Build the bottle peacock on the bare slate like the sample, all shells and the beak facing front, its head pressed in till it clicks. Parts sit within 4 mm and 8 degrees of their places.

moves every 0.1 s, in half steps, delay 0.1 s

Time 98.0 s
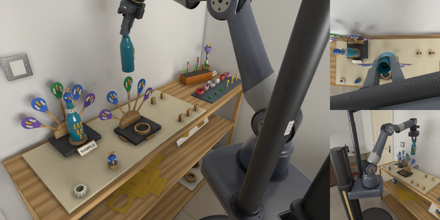C531 R462544473465591520549500587022e548503405

R562498475500538500500
R559512474498538501500
R556522471498538501500
R548530471500538500500
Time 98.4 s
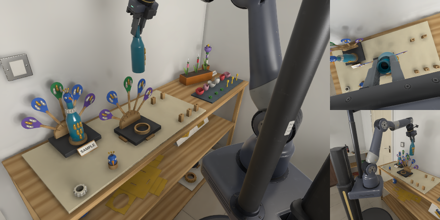C531 R475545468471591529572500570022e557497396

R540540471500538500500
R534544470498538501500
R525548471498538501500
R519552468498538501500
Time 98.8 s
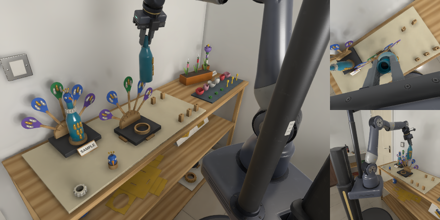C531 R482555462481591536589500547022e561494390

R510550468498538501500
R504554470500540500500
R497554472500538500500
R493554473498538501500
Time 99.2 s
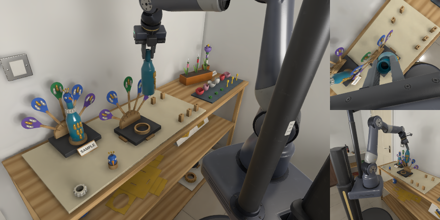C531 R484567456492591541598500520022e558495389

R489554474498538501500
R488554476498538501500
R486554479498538501500
R487558481500538500500
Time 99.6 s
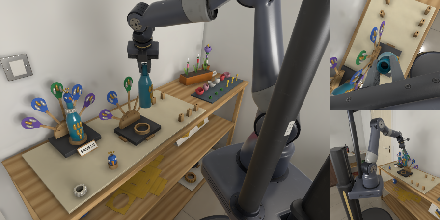C531 R481578451502591541600500495022e551498391

R485570483500536500500
R486580485500532500500
R491572490500520500500
R498552494500508500500
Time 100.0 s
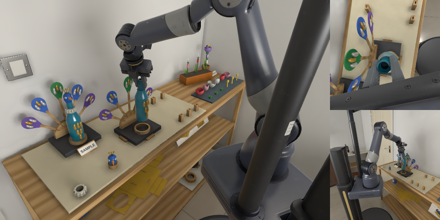C531 R477594448513591539595500468022e540504394

R503526497
hold
hold
R504496499
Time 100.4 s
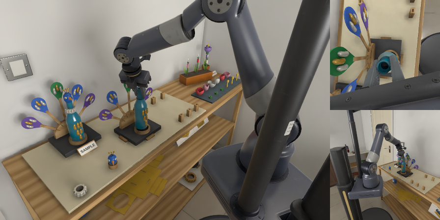C531 R477601447515591538594500465022e536506395

R504500501
R505502503
R507504504500502500500
R507506502
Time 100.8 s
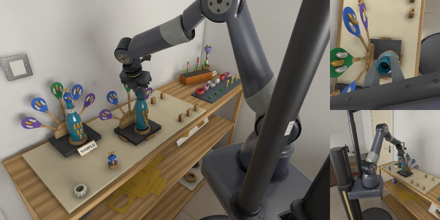C531 R478603448515591538594500465022e536506396

R504508501
R502508499
R502506499
R501506498
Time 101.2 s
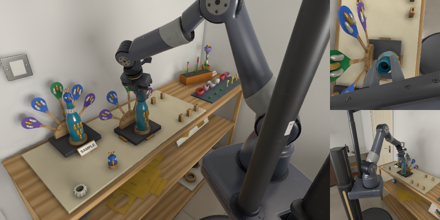C531 R478605448515591538593499464022e535507396

R501506498
R501508498
R502506499
R502502499
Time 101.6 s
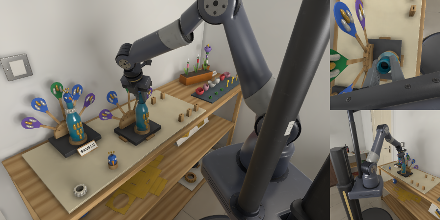C531 R478608448515591538593500464022e534508397

hold
hold
R504500499500500500540
R504500499500500500540
R502500499500500500540
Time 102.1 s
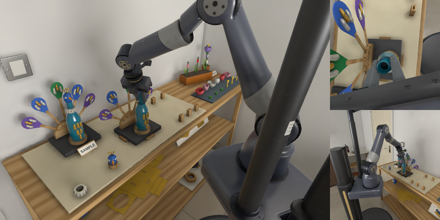C531 R478608448515591538593500464029e534508397

R502500499500500500533
hold
hold
hold
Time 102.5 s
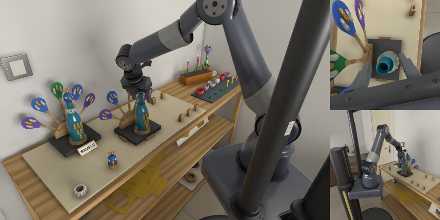C531 R478608448515591538593499464066e534508397

hold
R501488496
R496468486
R493446475
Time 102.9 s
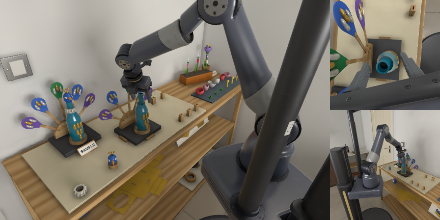C531 R477605447515591538593499464066e535507396

R491426465500498500500
R486428456500492500500
R480446441501482502500
R478472433502474501500
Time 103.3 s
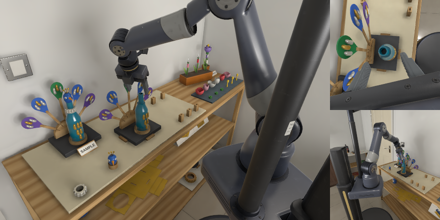C531 R474593439513591539595500468066e538504391

R477492429502468501500
R475506430502464501500
R476514432502462501500
R479518435502462501500
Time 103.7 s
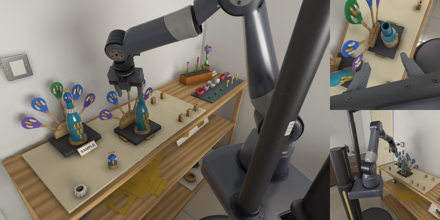C531 R469592424502590543600501493066e542501384

R479524435502462501500
R478526433502464501500
R476528434501464502500
R477530436501462502500
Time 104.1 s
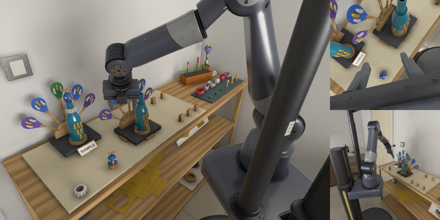C531 R463598408488590543597502524066e542500378

R480530439502464501500
R479532435503462503500
R477534438503462503500
R478534440502464501500
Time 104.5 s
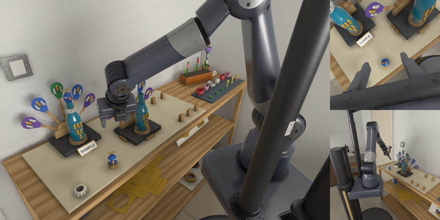C531 R458605395475588540586502550066e539501373

R478534440501464502500
R478536440501462502500
R478538440502462501500
R476540440502464501500
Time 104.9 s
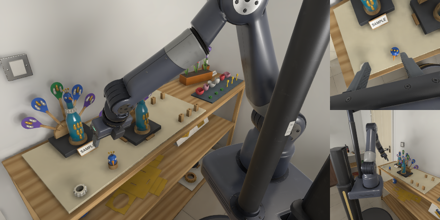C531 R452613382464588533569502572066e535504370

R475542443502462501500
R474544447502462501500
R474546447501464504500
R471550454501464504500
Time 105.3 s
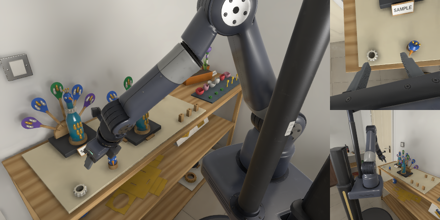C531 R447622371457587524549501587066e530508366

R467558459502466501500
R465560470502474501500
R472552487500486500500
R481536499498494501500
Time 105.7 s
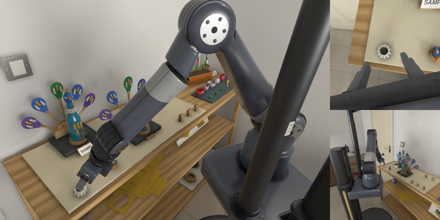C531 R439634363451586515530499596066e520516363

R492516502
hold
hold
hold
